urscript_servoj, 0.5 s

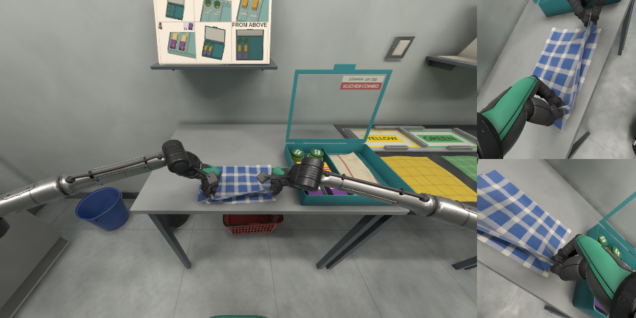R joints 71 53 -81 117 37 -66 67, 504 -130 30, -1 4 -100, 100 8 0, 0, tips 14 43 124, 24 49 125, 4 48 125, -10 43 56, -22 42 51. L joints 77 48 -82 109 61 -62 28, 491 97 36, -13 10 -99, -81 57 16, 0, tips 13 -35 125, 23 -48 125, 6 -48 126, -10 -43 56, -22 -42 51. Torso joints 230. Base. Head 0 33. Camera 151 0 489, 75 0 -66, 0 -100 0
servoj([1.2350, 0.9334, -1.4151, 2.0358, 0.6474, -1.1482, 1.1741]) # right
rq_move(255) # right
set_thumb([0.014, 0.043, 0.124]) # right
set_index([0.024, 0.049, 0.125]) # right
set_middle([0.004, 0.048, 0.125]) # right
set_ring([-0.010, 0.043, 0.056]) # right
set_little([-0.022, 0.042, 0.051]) # right
servoj([1.3392, 0.8427, -1.4335, 1.9018, 1.0641, -1.0839, 0.4967]) # left
rq_move(255) # left
set_thumb([0.013, -0.035, 0.125]) # left
set_index([0.023, -0.048, 0.125]) # left
set_middle([0.006, -0.048, 0.126]) # left
set_ring([-0.010, -0.043, 0.056]) # left
set_little([-0.022, -0.042, 0.051]) # left
set_torso([0.230])
set_base([0.000, 0.000, 0.0000])
set_head([0.0017, 0.5748])

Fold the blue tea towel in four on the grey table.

servoj([1.2208, 0.9280, -1.4200, 2.0232, 0.6313, -1.1343, 1.1776]) # right
rq_move(254) # right
set_thumb([0.017, 0.063, 0.116]) # right
set_index([0.021, 0.039, 0.121]) # right
set_middle([0.005, 0.038, 0.120]) # right
set_ring([-0.011, 0.043, 0.056]) # right
set_little([-0.021, 0.041, 0.051]) # right
servoj([1.2804, 0.8887, -1.4343, 1.9332, 0.9596, -0.9563, 0.5276]) # left
set_thumb([0.018, -0.062, 0.114]) # left
set_index([0.020, -0.037, 0.121]) # left
set_middle([0.004, -0.035, 0.118]) # left
set_ring([-0.011, -0.043, 0.056]) # left
set_little([-0.021, -0.041, 0.051]) # left
set_base([0.000, 0.000, -0.0001])
